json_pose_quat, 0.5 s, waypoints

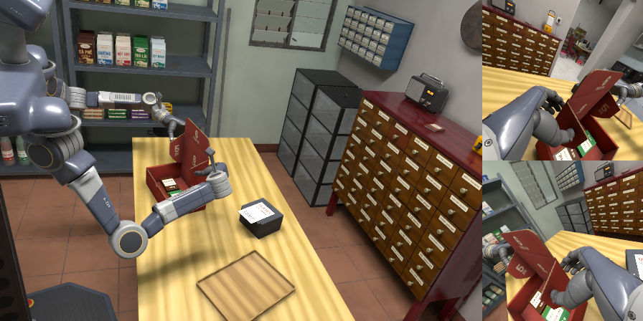R 563 -102 1003, -23 83 -50, 96 27 0, 47, tips 15 15 124, 21 77 126, 4 77 125, -13 77 122, -27 79 109. L 563 111 1002, -22 -84 -50, -97 25 0, 45, tips 15 -17 125, 21 -76 125, 4 -77 125, -13 -77 122, -27 -79 109. Base. Camera 23 -1070 1727, 50 70 -51, 85 -50 15
{"right": {"position": [0.563, -0.102, 1.003], "rotation": [0.397, -0.525, -0.689, -0.303], "gripper": 0.047, "thumb": [0.015, 0.015, 0.124], "index": [0.021, 0.077, 0.126], "middle": [0.004, 0.077, 0.125], "ring": [-0.013, 0.077, 0.122], "little": [-0.027, 0.079, 0.109]}, "left": {"position": [0.563, 0.111, 1.002], "rotation": [0.395, 0.529, -0.686, 0.306], "gripper": 0.045, "thumb": [0.015, -0.017, 0.125], "index": [0.021, -0.076, 0.125], "middle": [0.004, -0.077, 0.125], "ring": [-0.013, -0.077, 0.122], "little": [-0.027, -0.079, 0.109]}, "base": [0.000, 0.000, 0.000]}

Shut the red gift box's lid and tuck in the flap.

{"right": {"position": [0.569, -0.098, 1.004], "rotation": [0.394, -0.533, -0.683, -0.307], "gripper": 0.031, "thumb": [0.015, 0.025, 0.124], "index": [0.021, 0.073, 0.125], "middle": [0.004, 0.070, 0.125], "ring": [-0.013, 0.068, 0.122], "little": [-0.028, 0.070, 0.109]}, "left": {"position": [0.569, 0.107, 1.004], "rotation": [0.392, 0.536, -0.680, 0.310], "gripper": 0.017, "thumb": [0.016, -0.035, 0.122], "index": [0.021, -0.066, 0.124], "middle": [0.004, -0.071, 0.125], "ring": [-0.013, -0.069, 0.122], "little": [-0.027, -0.071, 0.109]}}
